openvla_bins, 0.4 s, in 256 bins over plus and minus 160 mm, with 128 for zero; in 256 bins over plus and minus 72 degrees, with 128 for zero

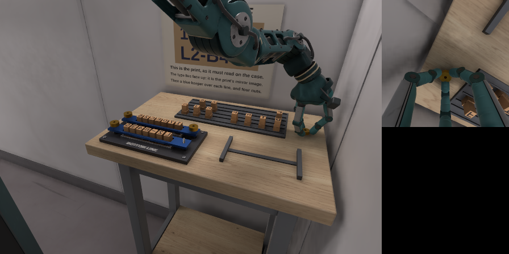R 331 6 660, 12 86 49, -91 -10 40, 20, tips 0 -18 152, 16 9 152, -16 9 152. Base. Camera 354, -1 -87 -50

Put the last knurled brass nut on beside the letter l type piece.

128 117 122 128 128 128 9 128 128 128 128 128 128 128 128 128 128 128 128
